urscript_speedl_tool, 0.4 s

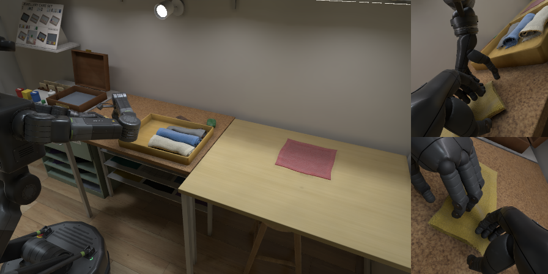R -502 826 1386, 4 98 -17, -47 17 86, 39, tips 15 20 124, 21 74 125, 4 74 126, -12 75 122, -27 77 109. L -594 808 1361, 41 90 14, -81 44 -40, 41, tips 15 -19 124, 21 -75 125, 4 -76 125, -12 -76 121, -28 -78 109. Base. Camera 1602, 0 54 84, 100 1 0

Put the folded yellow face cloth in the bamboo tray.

speedl(in_tool([0.000, 0.000, 0.000, 0.00, 0.00, 0.00]), a=5) # right
rq_move(150) # right
set_thumb([0.000, 0.000, 0.000]) # right
set_index([0.000, 0.000, 0.000]) # right
set_middle([0.000, 0.000, 0.000]) # right
set_ring([0.000, 0.000, 0.000]) # right
set_little([0.000, 0.000, 0.000]) # right
speedl(in_tool([0.002, 0.003, 0.031, 0.04, 0.00, 0.00]), a=5) # left
rq_move(144) # left
set_thumb([0.000, 0.000, 0.000]) # left
set_index([0.000, 0.000, 0.000]) # left
set_middle([0.000, 0.000, 0.000]) # left
set_ring([0.000, 0.000, 0.000]) # left
set_little([0.000, 0.000, 0.000]) # left
set_base([0.000, 0.000, 0.000])
